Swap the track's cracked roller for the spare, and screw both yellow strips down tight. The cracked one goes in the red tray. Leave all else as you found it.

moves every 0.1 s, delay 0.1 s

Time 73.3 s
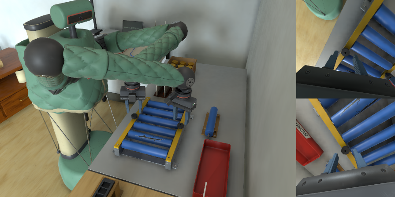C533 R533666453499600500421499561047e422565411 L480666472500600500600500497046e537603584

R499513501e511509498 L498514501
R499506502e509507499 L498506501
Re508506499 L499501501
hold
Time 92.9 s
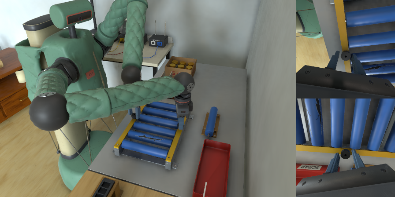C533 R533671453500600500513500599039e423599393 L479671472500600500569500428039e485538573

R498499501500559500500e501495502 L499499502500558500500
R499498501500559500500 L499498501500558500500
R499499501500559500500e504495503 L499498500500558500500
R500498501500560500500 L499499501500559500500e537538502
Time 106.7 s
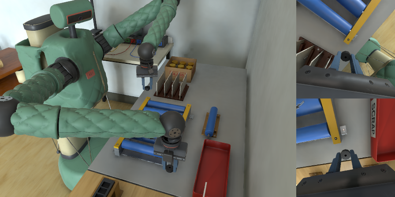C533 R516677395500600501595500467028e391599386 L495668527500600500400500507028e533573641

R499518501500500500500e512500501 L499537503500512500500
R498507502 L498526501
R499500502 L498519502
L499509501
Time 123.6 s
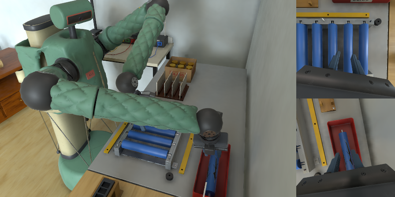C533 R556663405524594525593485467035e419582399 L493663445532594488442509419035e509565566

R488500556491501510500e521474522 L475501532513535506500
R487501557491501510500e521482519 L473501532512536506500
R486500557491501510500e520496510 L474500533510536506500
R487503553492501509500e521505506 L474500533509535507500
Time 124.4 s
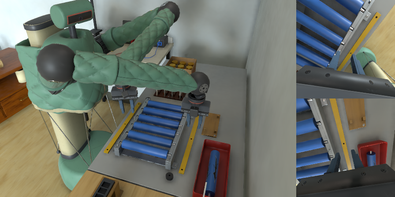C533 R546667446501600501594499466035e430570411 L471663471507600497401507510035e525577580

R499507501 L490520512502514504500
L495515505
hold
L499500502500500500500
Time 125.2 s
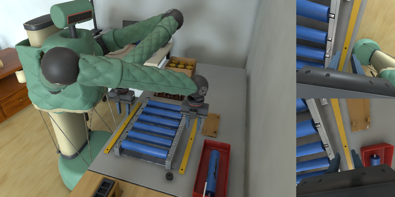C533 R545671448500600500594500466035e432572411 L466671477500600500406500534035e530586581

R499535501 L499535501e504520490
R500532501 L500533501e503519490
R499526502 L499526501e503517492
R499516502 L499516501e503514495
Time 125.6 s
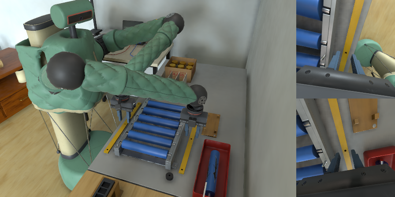C533 R545685447500600500594500466035e436577410 L467685476500600500406500534035e531593577

R499507502 L499507502e502509497
R499501501
hold
R499498501500501500465 L499499500500500500465
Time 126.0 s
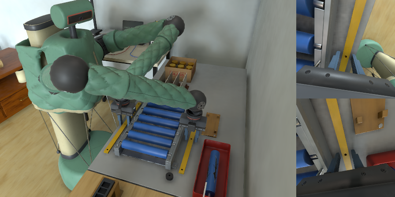C533 R545688448500600500594500466035e437578410 L466688477500600500406500534035e531594577

hold
R500498501500500500500 L500499501
hold
hold
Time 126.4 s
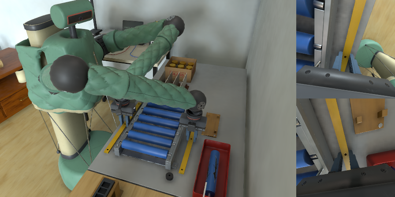C533 R545688448500600500594500466020e437578410 L467689476500600500406500534021e532594577

hold
R499493501 L499492501
R499485501 L499485501
R499472501 L499473501
R499461502e495495500 L500462501
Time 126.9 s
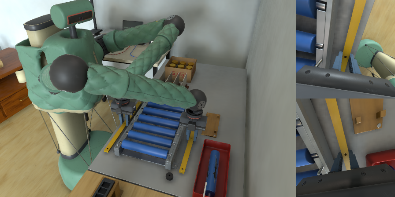C533 R545685448500600500594500466021e435576410 L466685476500600500406500534020e531591578

R496451503 L504452499
R489450505 L509450497
R477464511 L522465491
R467482515 L533482487
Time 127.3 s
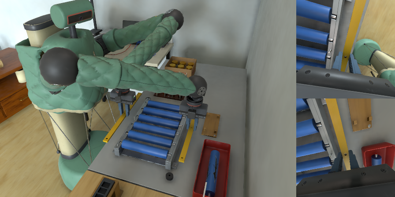C533 R543669448500600500594500466021e430571410 L468669476500600500406500534020e530585582

R472501512 L528502489e505512500
R483510508 L517510493e504512497
R493512504 L505512498e503511495
R498510502 L501510501e503510496
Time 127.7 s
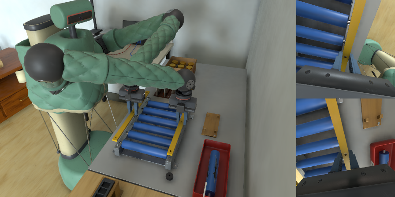C533 R533667452500600500594500466021e422568408 L479667472500600500406500534020e531587583

R499508502 L499510502e502509496
R499507502 L499508501
R499504501 L499504501
hold
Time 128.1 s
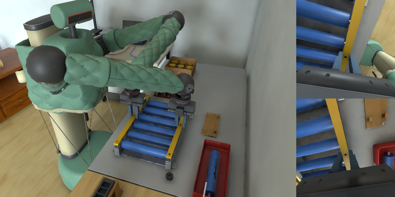C533 R532672453500600500594500466021e423570408 L479672471500600500406500534020e532589583

hold
hold
R499502501 L500502501
R499506501 L500506501
R500508501 L499508501
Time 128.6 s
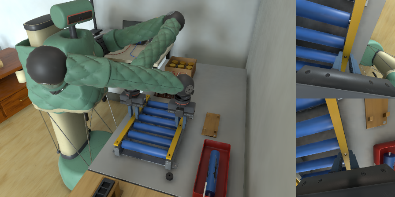C533 R532673452500600500594500466021e423570408 L479673471500600500406500534020e532589582

R500507501 L499507501
L499504502
hold
hold
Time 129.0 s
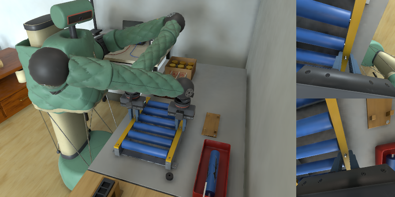C533 R533676452500600500594500466021e424571408 L479676471500600500406500534021e533591582

hold
hold
R500499501500500500515 L500499501500500500515
hold
hold
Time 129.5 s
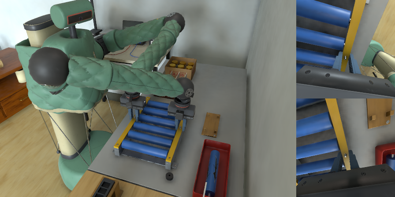C533 R533676452500600500594500466036e425571408 L479676472500600500406500534033e533591582

hold
R499497502 L499497501
R499490502e503505498 L499491501
R499482500500500500510 L499483502500500500510
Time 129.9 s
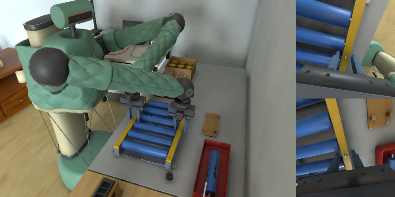C533 R533675452500600500594500466036e424571408 L479675471500600500406500534035e532591582

R497473495 L501473507
R494468487 L504468516
R489475472 L510474532
R485485457 L515486546e514495544
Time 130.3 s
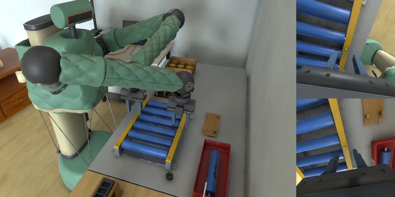C533 R531665448500600500594500466046e420569407 L480666476500600500406500534045e532587586

R482495448 L518495553
R482498446e475521481 L518498555500500500500
R481499446e477521483 L518499556
R481499448e479519486 L517499555
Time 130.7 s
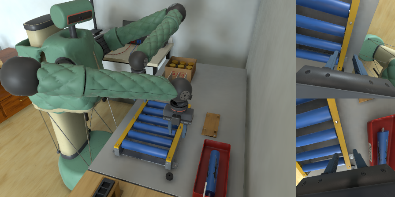C533 R525664427500600501594500466046e407574400 L487664497500600499406500534045e537584607

R481498447e480518487 L518498556
R482498448e483517489 L517499555
R483503452e487517490 L516503551
R486509460 L513510542
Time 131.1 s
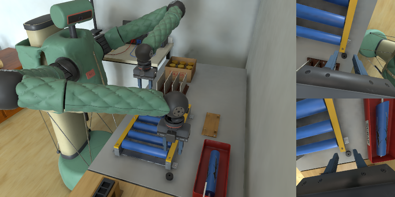C533 R519664405500600501594500466046e396581394 L493664520500600499406500534045e539585632

R491515474 L509515527
R496517489 L504517513
R499511498 L500511504
R499502501
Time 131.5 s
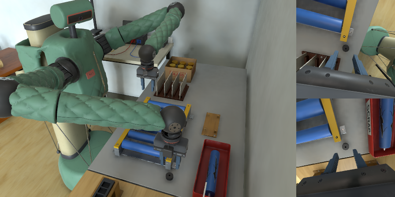C533 R516670395500600501594500466046e392586391 L496670529500600500406500534045e541590644

hold
hold
hold
hold
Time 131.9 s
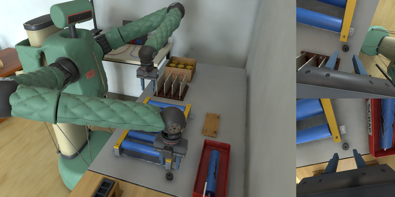C533 R516671395500600500594500466046e392586391 L496670529500600500406500534045e541591644

hold
L500499501
L500499501
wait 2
R499510501500505500500 L499511501500491500500
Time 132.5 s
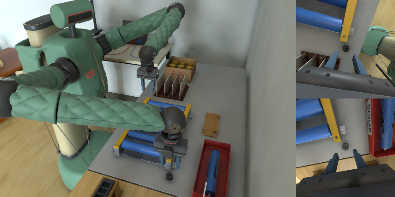C533 R516671395500600500594500466046e392586391 L496671529500600500406500534045e541591644

R499523501500510500500 L499523501500482500500e503507491
R499531501499512500500 L500530501500480500500e504510490
R499530501499510500500 L500529500500484500500e505512490
R499523502500506500500 L499524501500491500500
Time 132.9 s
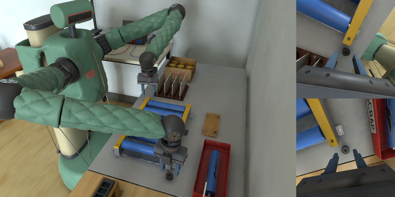C533 R516680395500600500589500454046e394588390 L496680529500600500401500512045e542592642

R499514502500502500460 L499517502499497499460
R499506502500500499460 L499508502499500499460
R499500501500500499460 L499502501500500500460
R499498501500500500461 L499499501500500500490
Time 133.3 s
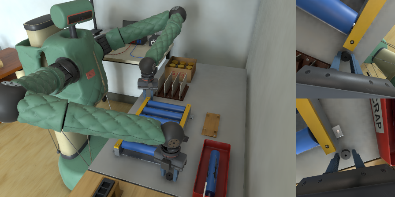C533 R516686395500600500587500451030e396589390 L496687529500600500400500507027e543596641

L499499501500500500490
L500499501500500500490
hold
hold
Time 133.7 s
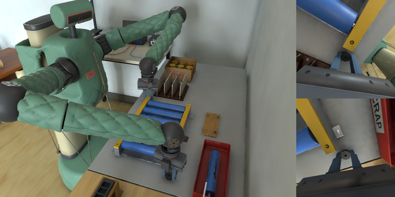C533 R516686395500600500587500451029e396589390 L496687529500600500400500507027e543596640

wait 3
R499492501 L499493501
R499485501 L499486501
R499474501 L499474501
R499466502500498500500e501495502 L499464501500497500500e494484505
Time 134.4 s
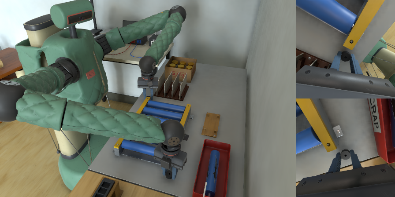C533 R516683395500600500587500451029e395589390 L496683529500600500400500507027e542595641

R501456505500485500500e501494502 L498455496500482500500e490473501
R503452511500470500500e503494503 L495452489500465500500e486466493
R508459525500458500500e511493504 L491461475500453500500e484464475
R512471539500450500500e519494505 L487474463500446500500e483465458
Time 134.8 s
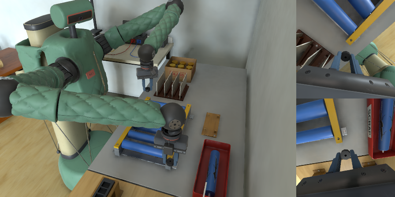C533 R517664400500600500599500486029e393585391 L494664524500600500406500466027e536579639

R515486547500447500500e526496505 L485488455500445500500e483469447
R517494550500446500500e529498504 L485495454500444500500e481472445
R516499549500447500500e530501504 L485498457499445500500e479475447
R515498550500446500500e530501505 L484498457499444499500e475475447
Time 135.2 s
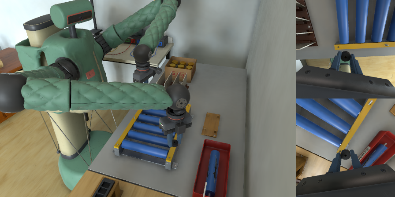C533 R522661417500600500587500549029e399583393 L490661507500600501448501414027e531569623

R515498552500445500500e532502506 L483498456500444499500e470474445
R516497552501446500500e534502507 L483499454500444500500
R517498552501448500500e536501508 L483498452499445500500
R516500549500453500500e535502508 L484500453499448500500
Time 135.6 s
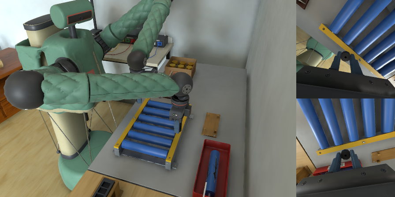C533 R529661440499600500520500598029e412582397 L483661485500600501534501406027e515554596

R512505540500463499500 L486505461499457500500
R508512529500474500500 L489510471499468500500
R504513515501487500500 L494513485500483500500
R502511507 L497512495
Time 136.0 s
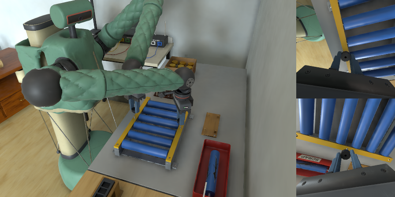C533 R532665452499600500481500598029e420583399 L480665472500600500572500431027e506550583

R500509502 L499511501
R499509501 L499509502
R499508501 L499509502
R499508501 L500508501
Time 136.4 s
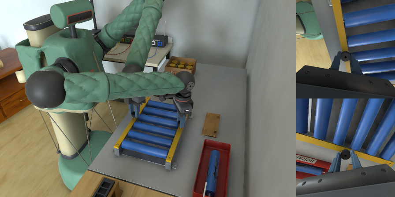C533 R533669453500600501480499598029e422584399 L480670472500600501573501432027e505551579

L500504501
R499501501
R499500501
hold
R499500501500504500500 L500501501499504500500
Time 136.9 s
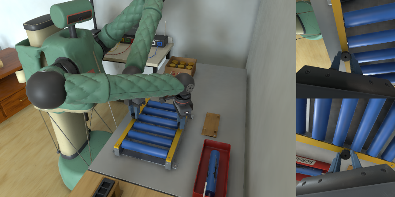C533 R533671453500600500480500598029e422585399 L480671472500600501573501432027e506552578

R499500501500523500500e504500502 L500501501499523500500
R499500501500545500500 L500501501500545500500
R499500501500558500500e505490507 L500501501500558500500
R499500501500561500500 L500501501499561500500
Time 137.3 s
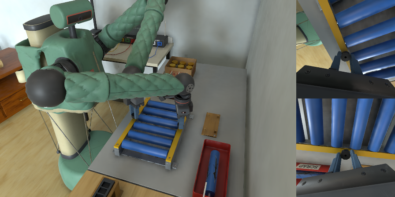C533 R533671453500600500510500600029e422583400 L480671472500600501550501413027e510557580

R499500501500560500500e506488508 L500501501499560500500
R499500501500560500500 L500501501500560500500
R499500501500561500500 L500501501500562500500
R499500501500560500500e508485512 L500501501500560501500
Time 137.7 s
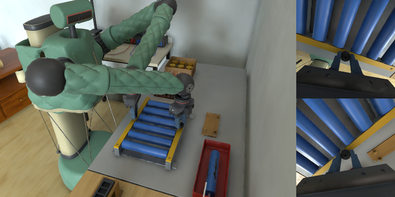C533 R533671453500600500582499557029e422576404 L480671472501600501467501406027e522570582

R499500501500561500500 L500501501500560501500
R499500501500560500500 L500501501500560500500e517534499
R499500501500559501500 L500501501500560500500
R499500501500559501500 L500501501500560501500
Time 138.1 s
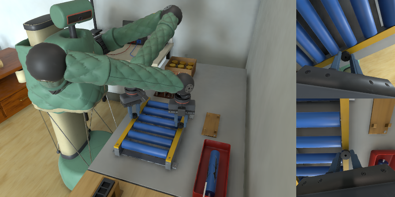C533 R533671453501600500597500476029e423567410 L480671472501600500407501462027e529583583

R499500501500561500500e512480520 L500501501500561501500e513532499
R499500501500560501500 L500501501500560500500
R499500501500560501500e514482521 L500501501500560500500
R499500501500558501500e511492512 L500501501500558501500
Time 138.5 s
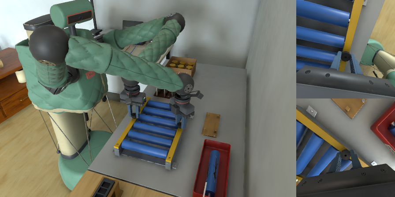C533 R533671453500600500546500411029e425557419 L479671472501600500411500545027e534593583

R499500501500558500500e508501503 L501501501500558500500
R499500501500558500500e507505499 L500501501500559500500
R499500501500557501500e508506498 L501501500500558500500
R499500501500558501500e508507498 L501501500500558500500
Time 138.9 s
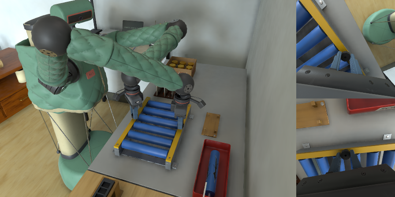C533 R533671453500600500467500406029e426553422 L479671472500600500471500596027e537602583

R499500501500558500500e507507498 L501501500500558500500
R499500501500557500500e507506498 L501501500500557500500
R499500501500556501500e508506498 L501501500500557500500
R499500501500556500500e507506498 L501501500500557500500
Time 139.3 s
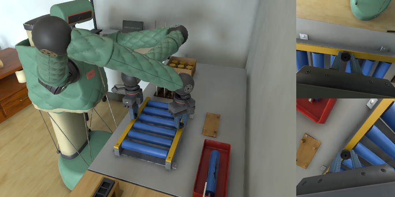C533 R533671453500600500408500460029e426553422 L479671472500600500550500587027e539609582

R499500501500558500500e507506498 L501501500500559500500
R499500501500557500500e508506499 L500501500500557500500
R499500501500556500500e507506498 L500501500500557500500
R499500501500552500500e507507498 L500501500500553500500
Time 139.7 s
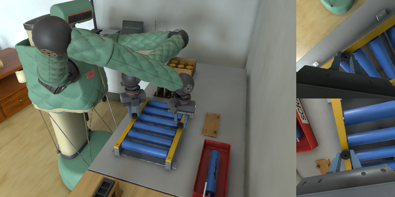C533 R533671453500600500408500538029e426553422 L479671472500600500597500524027e540615582

R499500501500533500500 L500501499500533500500
L500501499500514500500
hold
hold
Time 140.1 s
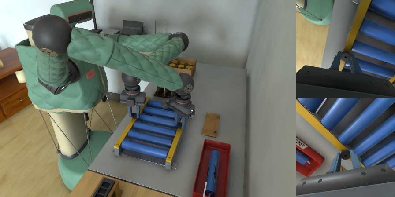C533 R533671453500600500436500577029e426553423 L479671472500600501597500475027e540619581

R499500501500500500510 L500501500500500500512
hold
hold
L499498501
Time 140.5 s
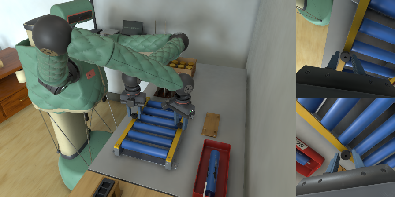C533 R532672452500600500437500577039e426553423 L480672472500600501597501475039e540619581

R499497503500494500500 L499497502499494500500
R499497502500474500500e504519484 L499498502499474500500
R500498501500454500500 L500499501500454500500
R500499500500444500500e501533474 L499499500500444500500
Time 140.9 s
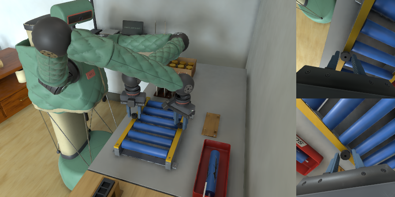C533 R532671453500600500426500567039e426555421 L480672472500600500599500489039e540618582

R499499501500441500500 L499498501500441500500e498488501
R499499501500441500500 L499498502500441500500
R499498501500440500500e502528481 L500497502500440500500
R500498502500441500500 L499499502500441500500
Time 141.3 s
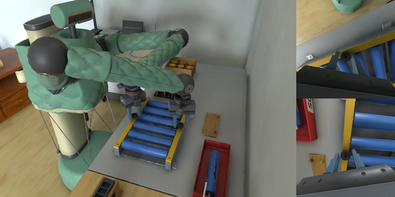C533 R532672452500600500400500492039e424565411 L480672472500600500576500564039e539612582

R500498501500441500500e503528484 L500498501500440500500e496487500
R500498501500442499500 L500498501500442500500
R499499501500440499500e502525486 L500498500500441500500
R499498502500441500500 L499499501500441500500
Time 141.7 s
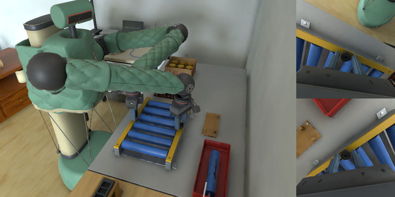C533 R533671452500600500448500415039e422576404 L480672472500600500493500600039e537603583

R499498501500442500500e505522490 L499498501500442500500e495484499
R499499501500441500500 L499498502500440500500
R499499501500441500500e504522491 L500498501500441500500
R500498502500441500500 L499498501500441500500
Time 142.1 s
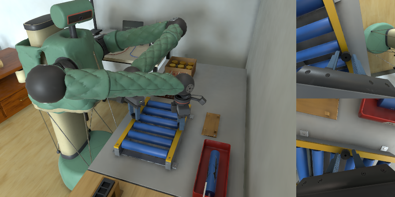C533 R532671452500600500517500402039e422582401 L480672472500600500428500570039e535597583

R500498501500441500500e504520492 L500498501500441500500e491480498
R500498501500442500500 L499498501500442500500
R499498501500442500500e504518494 L500498501500442499500
R499498502500441500500 L500498502500441499500
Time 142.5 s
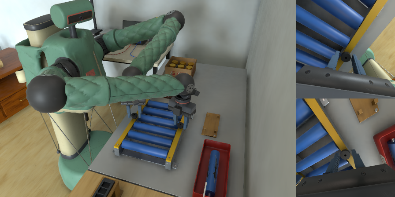C533 R533671452500600500585500447039e422588398 L480672472500600500400500493039e531587583

R499498501500441500500e504518494 L499498502500441500500
R499498501500441500500 L499498502500441500500
R500499501500442500500e504516495 L500498501500442500500e483475495
R500499502500441500500 L499498501500441500500
